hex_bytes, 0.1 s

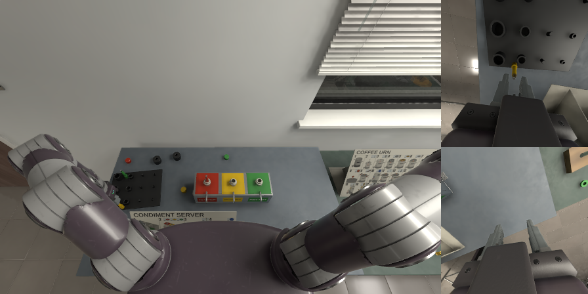R 438 750 164, 1 100 1, 96 0 -28, 52. L -483 846 295, 0 100 0, 100 0 0, 25. Base. Head 0 55. Camera 1734, 0 82 57, 100 0 0

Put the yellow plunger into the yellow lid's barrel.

800800800800800800720806800881800800800BB1800800800800800
